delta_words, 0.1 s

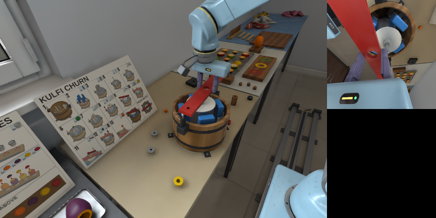R 107 305 505, -1 100 0, -82 -1 57, 39. Base. Camera 564, -4 62 78, 100 6 0

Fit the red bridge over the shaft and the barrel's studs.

R right 15 down 3 away 13 cw 3 close 10 B500500500
